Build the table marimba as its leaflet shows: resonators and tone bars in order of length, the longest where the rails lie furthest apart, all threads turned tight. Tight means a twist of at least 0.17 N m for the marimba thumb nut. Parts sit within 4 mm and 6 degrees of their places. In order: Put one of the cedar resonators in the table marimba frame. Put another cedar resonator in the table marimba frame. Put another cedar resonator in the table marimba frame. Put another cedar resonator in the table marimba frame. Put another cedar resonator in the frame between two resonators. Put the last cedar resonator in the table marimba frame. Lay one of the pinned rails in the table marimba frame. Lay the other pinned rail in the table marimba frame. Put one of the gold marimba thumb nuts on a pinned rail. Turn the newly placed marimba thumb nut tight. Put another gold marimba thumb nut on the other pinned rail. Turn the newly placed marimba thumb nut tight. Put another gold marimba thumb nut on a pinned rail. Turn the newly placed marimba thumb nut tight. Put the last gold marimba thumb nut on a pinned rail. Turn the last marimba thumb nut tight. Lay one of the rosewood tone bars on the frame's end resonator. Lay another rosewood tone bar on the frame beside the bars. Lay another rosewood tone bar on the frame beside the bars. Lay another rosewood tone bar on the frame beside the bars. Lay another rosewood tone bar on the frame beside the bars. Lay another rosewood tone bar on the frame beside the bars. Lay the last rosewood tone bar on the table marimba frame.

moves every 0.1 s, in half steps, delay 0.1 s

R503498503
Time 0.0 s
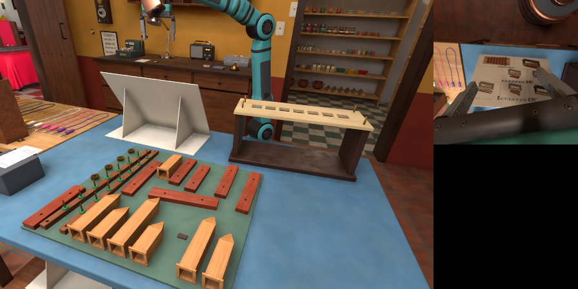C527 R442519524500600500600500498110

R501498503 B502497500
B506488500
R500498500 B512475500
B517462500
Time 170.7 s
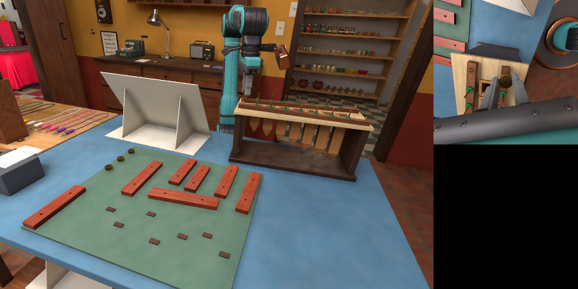C527 R533557466500600500483500599024

R501510503
R499510502
R499510502
R499508502
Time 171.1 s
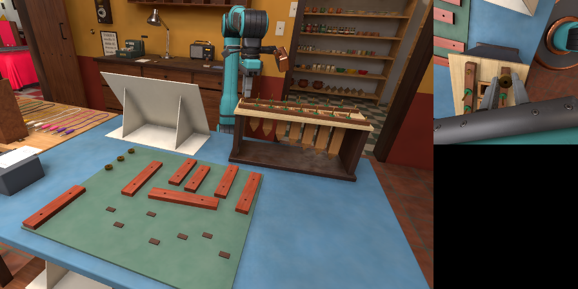C527 R533559466500600500483500599024

hold
hold
hold
R501500503500546500500
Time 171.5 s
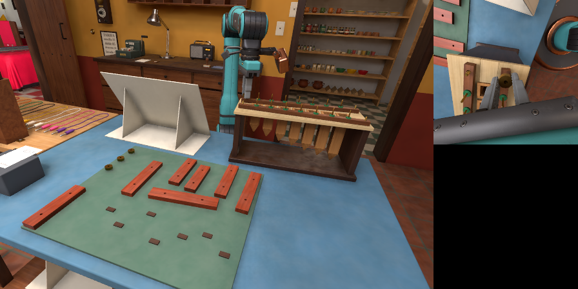C527 R533559466500600500483500599024

R501500503500592500500
R499500502500630500500
R499500502500644500500
R499500502500648500500
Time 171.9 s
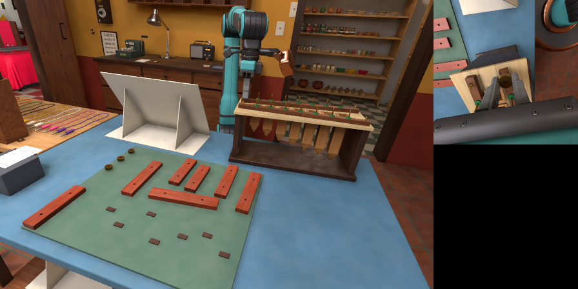C527 R533559466500600500531500595024

R501500503500650500500
R501500503500650500500
R501498503499650502500
R501498503500650500500
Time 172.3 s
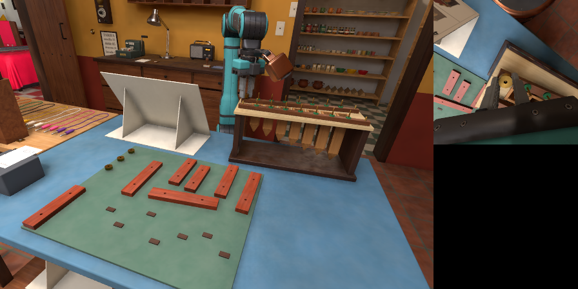C527 R533559466500600500592499540023

R501498503500648500500
R501498503500648500500
R501498503500648500500
R501498503500650500500
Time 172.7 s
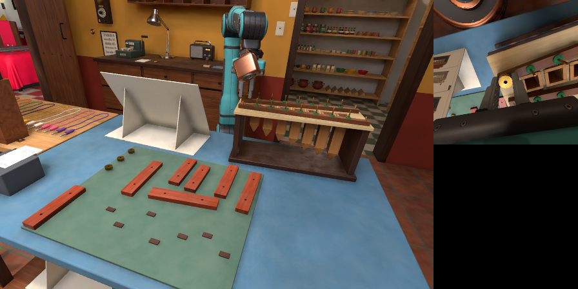C527 R533559466501600500591499459023

R501498503500650500500
R501498503502650501500
R501498503502650501504
R501498503502650501500
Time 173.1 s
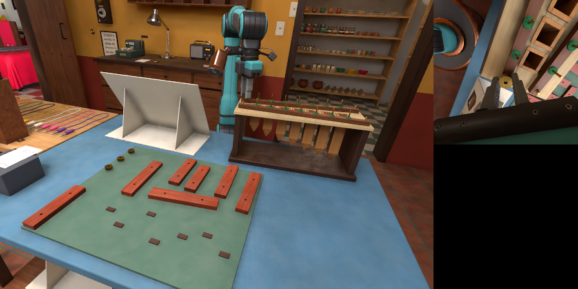C527 R533559466501600499531499405023

R501498503502650501500
R501498503502648501500
R501498503503648499500
R501498503501648498500
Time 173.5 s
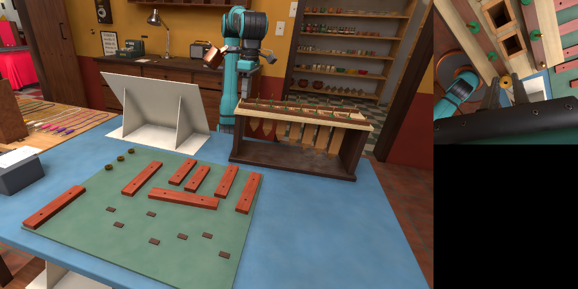C527 R533559466500600499449499414023

R501498503501640498500
R501498503501602498500
hold
hold
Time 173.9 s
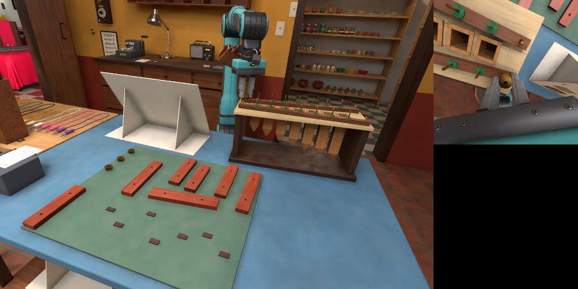C527 R533559466500600500405499468023

hold
hold
hold
R501498503500502500510
R501498503500502500507
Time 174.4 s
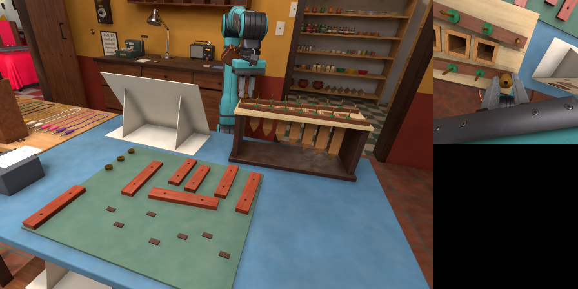C527 R533559466500600500404500472023

hold
hold
R499498502500476500500
R499498502500432500500
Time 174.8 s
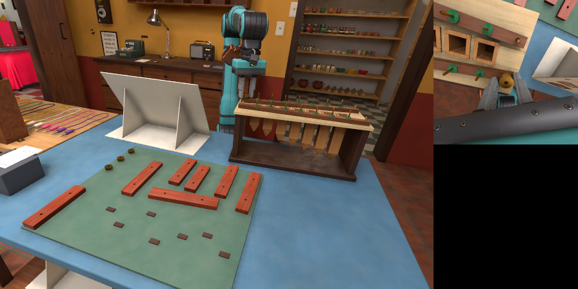C527 R533559466500600500404500473030

R499498502500392500500
R499498502500368500500
R501498503500360500500
R501496503500358500500
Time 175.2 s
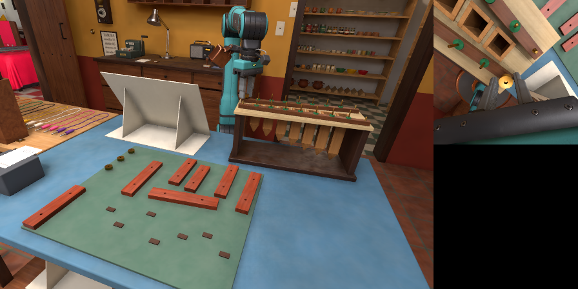C527 R533559466500600500434500425030

R501496503500358500500
R499498502498358499500
R499498502498358499500
R499498502498358499500
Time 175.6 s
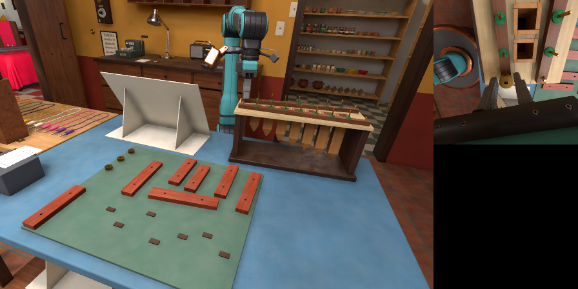C527 R533559466500600501508501400030

R499498502497358501500
R499498502498358499500
R501498503498358499500
R501498503500358500500
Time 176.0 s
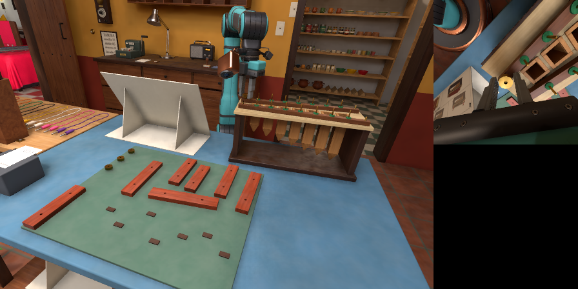C527 R533559466500600500577500437030

R501498503500358500500
R499498502500358500500
R499498502498358499500
R499498502499358497500
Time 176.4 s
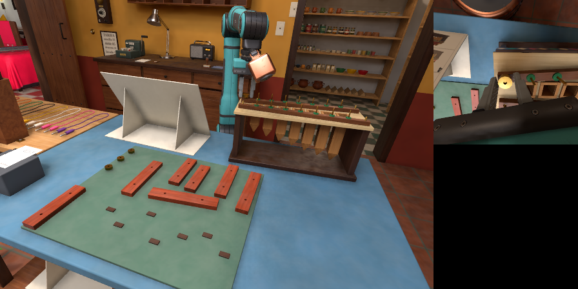C527 R533559466499600500599500512030

R499498502501358498500
R499498502500358500500
R500498500500358500500
R499496502500358500500
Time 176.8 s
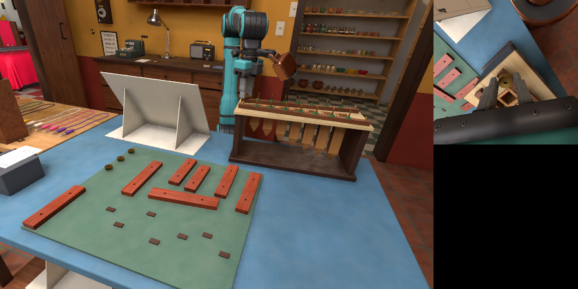C527 R533559466500600500560500580030

R499496502500358500500
R499498502500358500500
R501498503500358500500
R501498503502358501500
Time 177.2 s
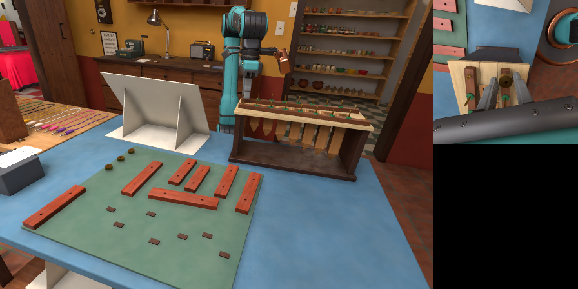C527 R533559466500600499484501599030

R501498503502358501500
R500498500502370501500
R500498500500410500500
hold
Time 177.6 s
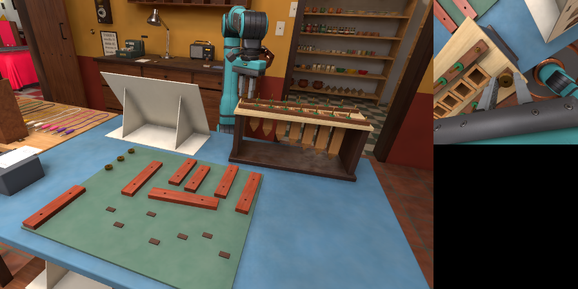C527 R533559466500600500420500560030

hold
hold
hold
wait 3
R499500504
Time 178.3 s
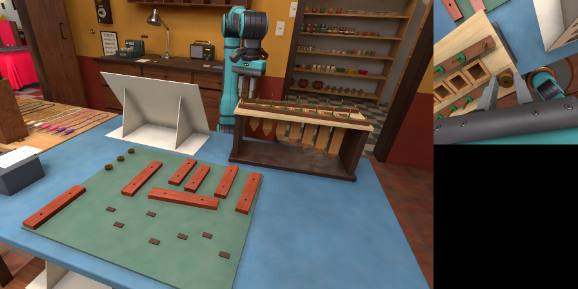C527 R533559466500600500413500549030

hold
hold
R499498502
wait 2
R499498502500500500494
hold
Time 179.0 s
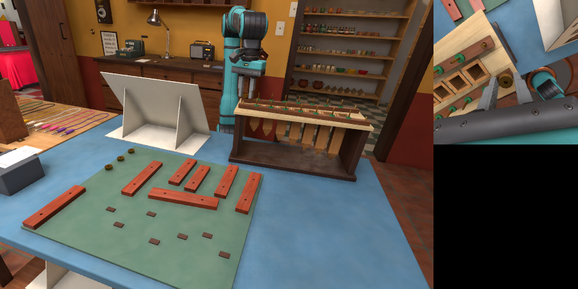C527 R533559466500600500413500549030

R499498502500500500494
hold
R499498502500512500494
R499498502500552500500
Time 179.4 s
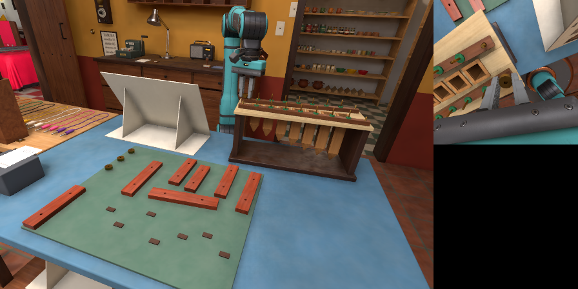C527 R533559466500600500413500549023

R499498502500596500500
R499498502500626500500
R499498502500638500500
R499498502500642500500
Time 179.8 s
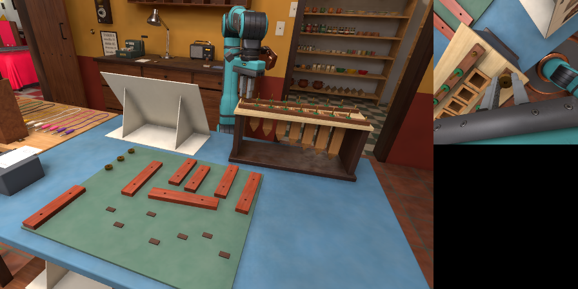C527 R533559466500600500440500580023

R499498502500642500500
R499498502500642500500
R499498502500642500500
R499498502500642500500
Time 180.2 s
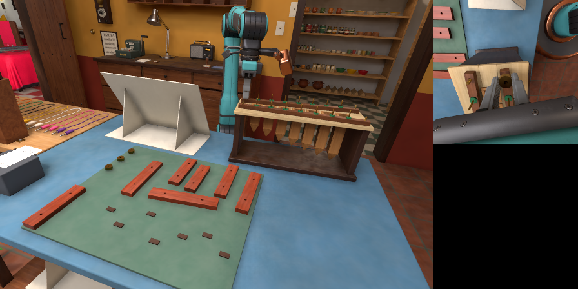C527 R533559466500600500516500599023

R499498502500642500500
R499498502500642500500
R499498502500642500500
R499498502500642500500
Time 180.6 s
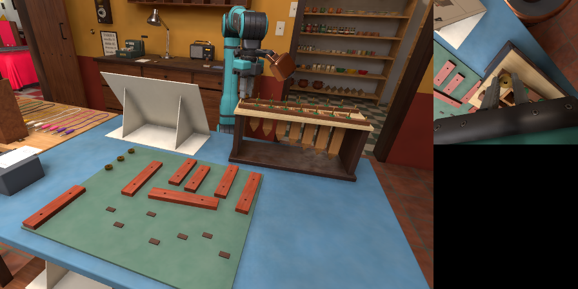C527 R533559466500600500582500557023

R499498502500642500500
R499498502500642500500
R499498502500644500500
R499498502500644500500
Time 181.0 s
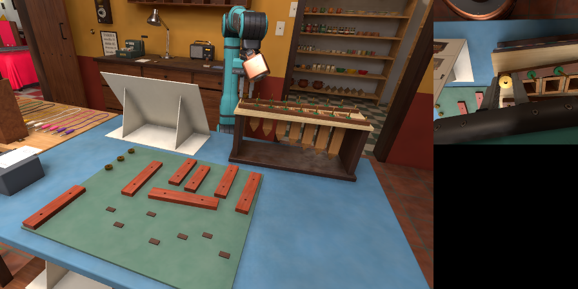C527 R533560466500600500598500480023

R499498502500642500500
R499498502500642500500
R499498502500642500500
R499498502500642500500
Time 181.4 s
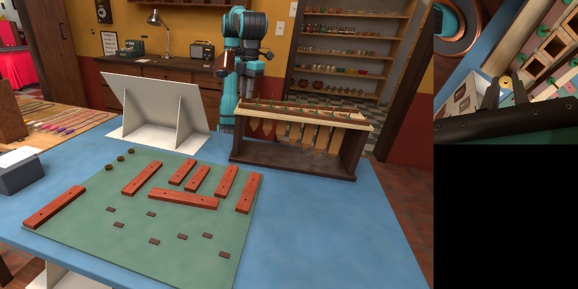C527 R533560466501600500553500415023

R499498502502642501500
R499498502502642501500
R499498502502642501500
R499498502500642500500
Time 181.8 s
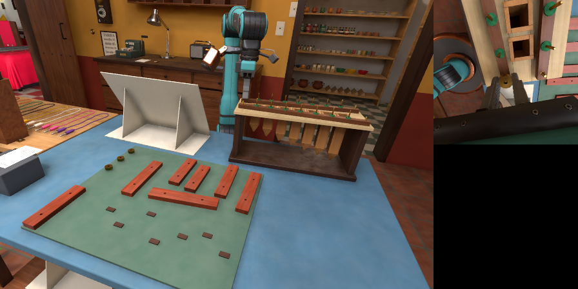C527 R533560466500600500476500403023

R499498502500642500500
R499498502500638500500
R499498502501602498500
R499498502501558498500
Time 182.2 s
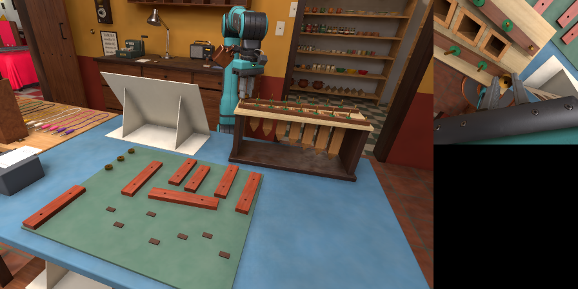C527 R533560466500600499414500450023

hold
R499498502500506500500
hold
hold
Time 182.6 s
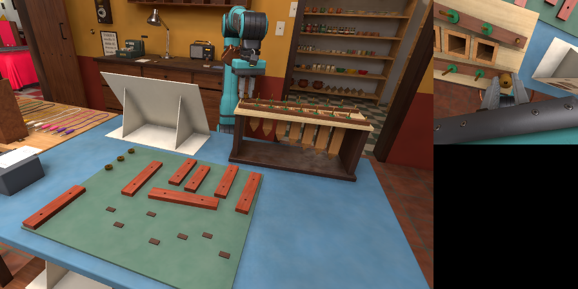C527 R533560466500600500404500473023

hold
R499498502500500500510
R499498502500500500507
hold
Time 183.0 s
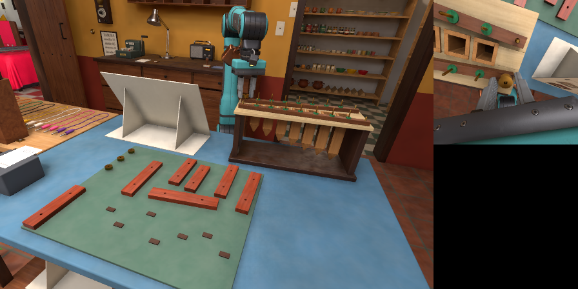C527 R533560466500600500404500473033

hold
R501498503500480500500
R501498503500438500500
R501498503500396500500
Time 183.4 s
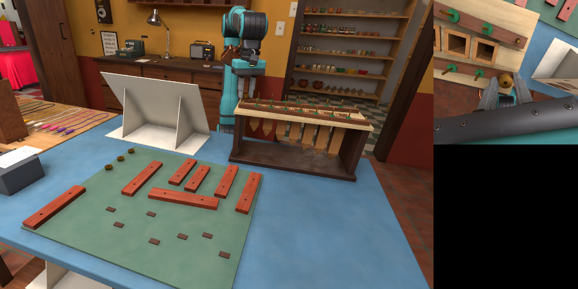C527 R533560466500600500405500469030

R499498502500370500500
R499498502500360500500
R499498502500358500500
R499498502500358500500
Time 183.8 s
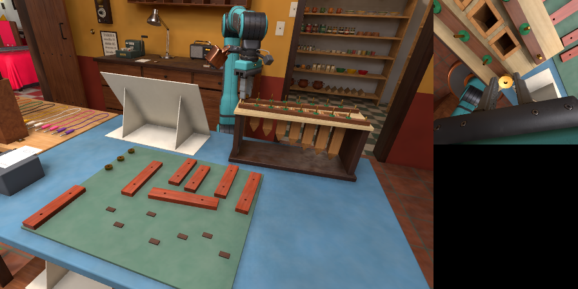C527 R533560466500600500448501415030

R499498502497358501500
R499498502498358499500
R501498503498358499500
R501498503498358499500
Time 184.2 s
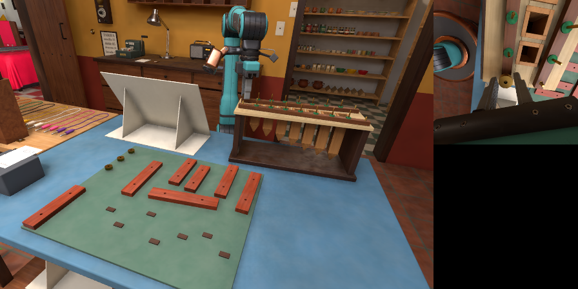C527 R532560466500600500526500403030

R501498503498358499500
R499498502498358499500
R499498502498358499500
R499498502498358499500
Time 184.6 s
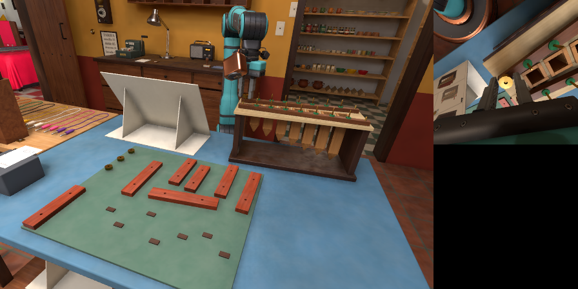C527 R533560466500600500587500451030

R499498502500358500500
R499498502500356500500
R499498502500356500500
R499498502500358500500
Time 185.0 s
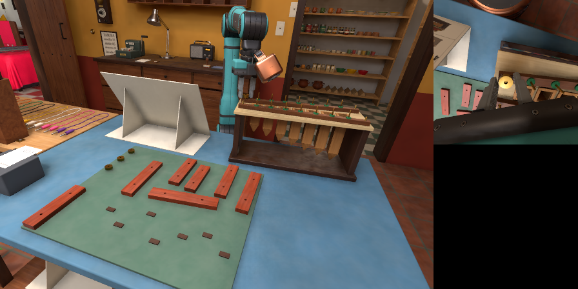C527 R533560466500600500595500530030

R501498503500358500500
R501498503501358498500
R499498502501358498500
R499498502501358498500
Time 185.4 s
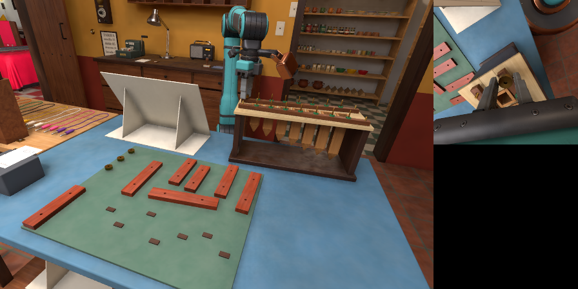C527 R533560466500600500545500590030

R499498502500358500500
R499498502500358500500
R499498502500358500500
R500498500502358501500
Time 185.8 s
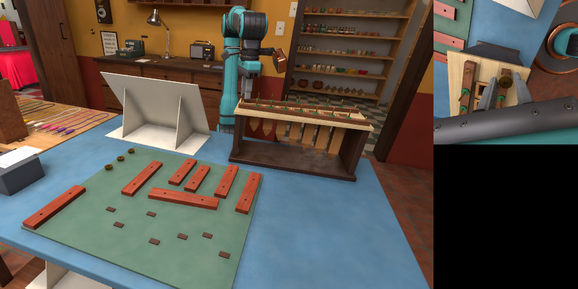C527 R533560466500600499466501594030

R502498501502368501500
R502498501500406500500
R501498503500450500500
hold
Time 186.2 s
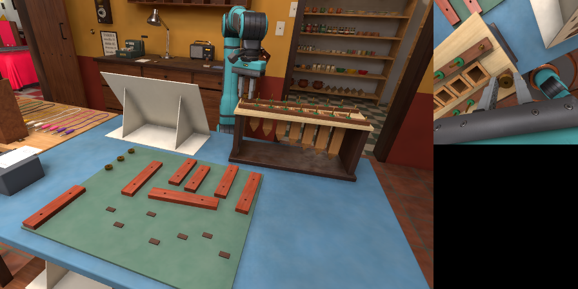C527 R533560466501600500415501552030

hold
R499498502
R499498502500500500494
hold
R499498502500500500494
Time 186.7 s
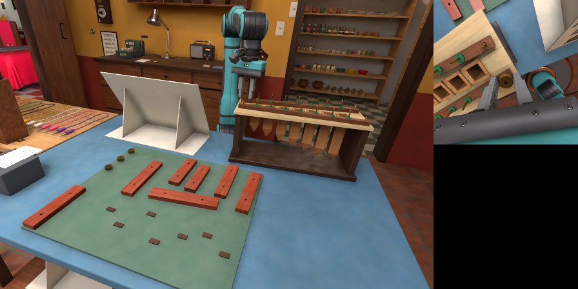C527 R533560466500600500413500549024

hold
R499498502499502502494
R499498502500528500500
R499498502500572500500
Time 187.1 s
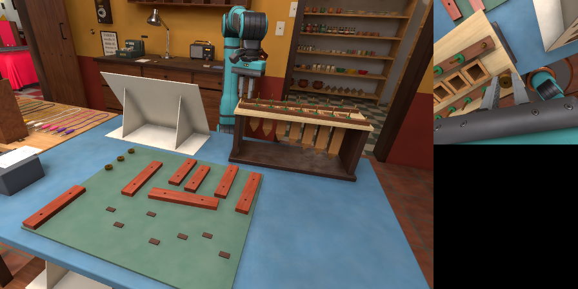C527 R533560466500600500413500549023

R499498502500612500500
R499498502500634500500
R499498502500640500500
R499498502500640500500
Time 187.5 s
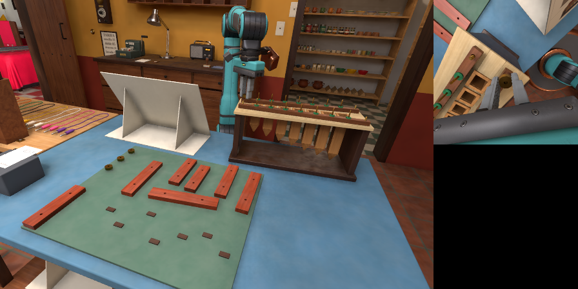C527 R533560466500600500447500585023

R499498502500642500500
R499498502500642500500
R499498502500642500500
R499498502500642500500
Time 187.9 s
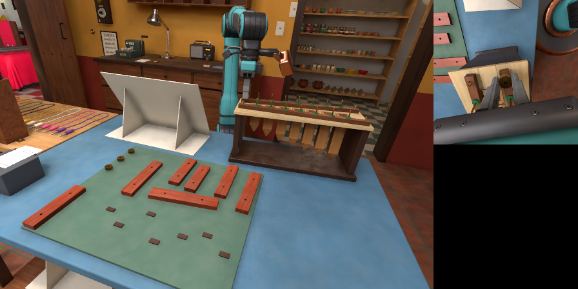C527 R533560466500600500524500597023

R499498502500642500500
R499498502500642500500
R499498502500642500500
R499498502500642500500
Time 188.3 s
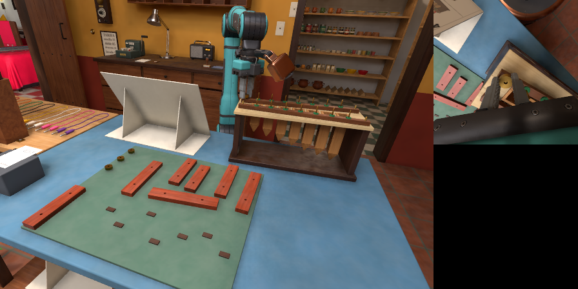C527 R533560466500600500587500550023

R499498502500642500500
R499498502500642500500
R499498502500642500500
R499498502500642500500
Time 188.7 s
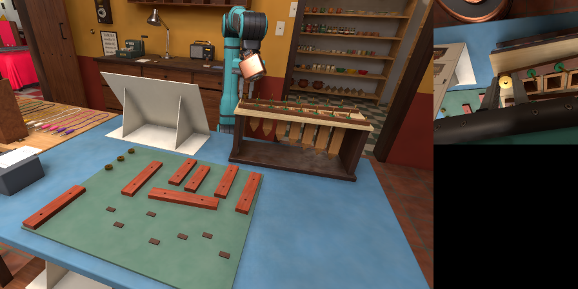C527 R533560466501600500596499472023

R499498502500642500500
R499498502502644501500
R499498502502644501500
R499498502502642501500
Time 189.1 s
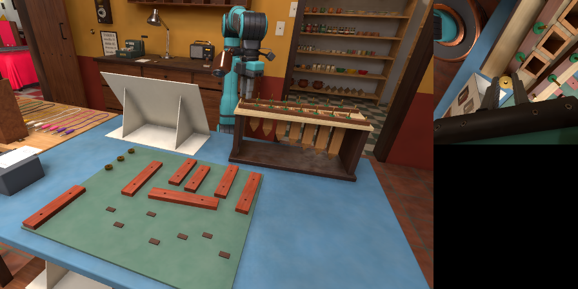C527 R533560466500600500547499412023

R499498502502642501500
R499498502502642501500
R499498502502642501500
R499498502502642501500
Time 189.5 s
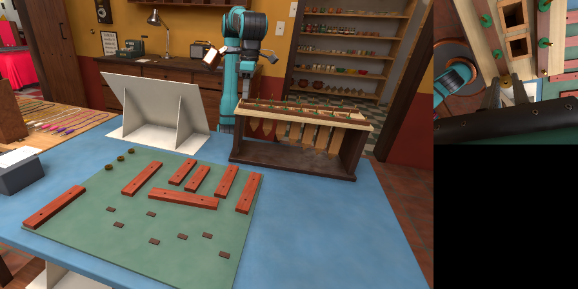C527 R533560466500600499468500405023

R499498502500642500500
R499498502501626498500
R499498502501584498500
R499498502501542498500
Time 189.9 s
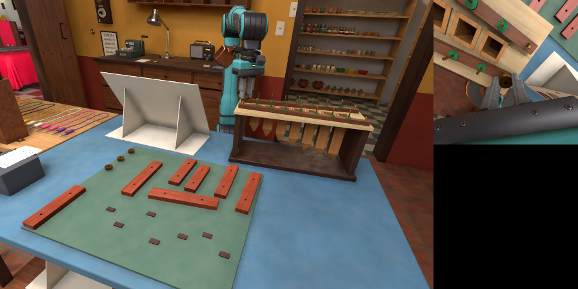C527 R533560466500600500410500456023

hold
hold
hold
R499498502500500500510
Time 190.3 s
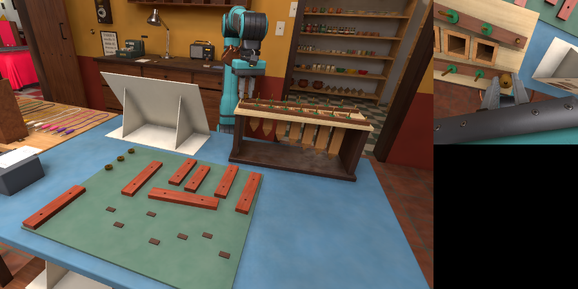C527 R533560466500600500404500473023

R499498502500500500507
R501498503500498500500
R501498503500464500500
R501498503500420500500
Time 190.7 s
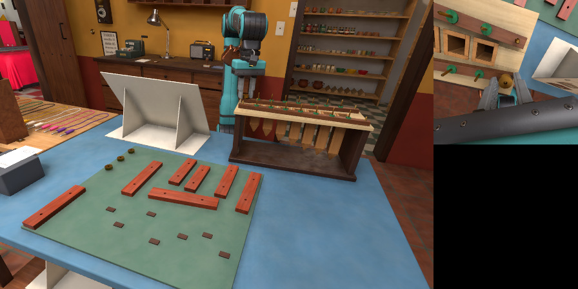C527 R532560466500600500404500473030

R499498502500382500500
R499498502500364500500
R499498502500360500500
R501498503500358500500
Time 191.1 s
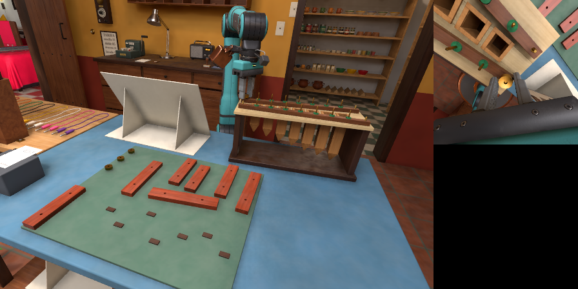C527 R533560466500600500431500428030

R501498503498358499500
R501498503498358499500
R499498502498358499500
R499498502497358501500
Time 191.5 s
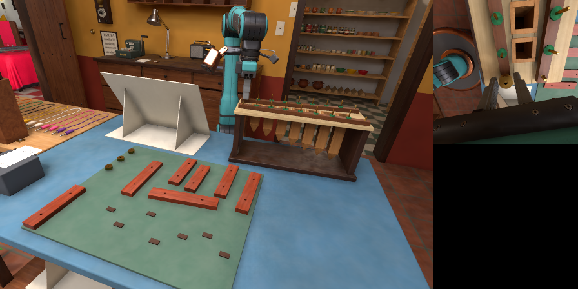C527 R533560466501600501504500400030

R499498502497358501500
R499498502498358499500
R499498502500358500500
R499498502500358500500
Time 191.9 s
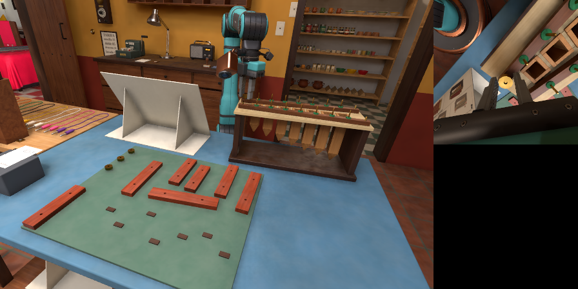C527 R533560466500600500575500433030

R499498502500358500500
R499498502498358499500
R499498502499358497500
R499498502501358498500
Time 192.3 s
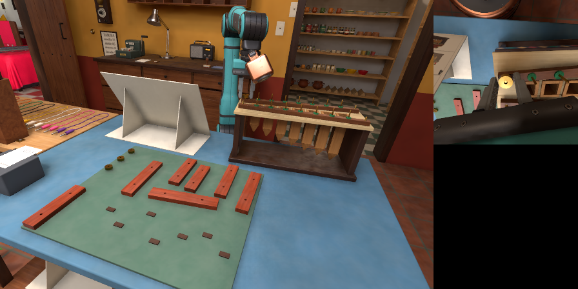C527 R533560466499600500600501508030

R501498503500358500500
R501498503500358500500
R501498503500356500500
R499498502500358500500
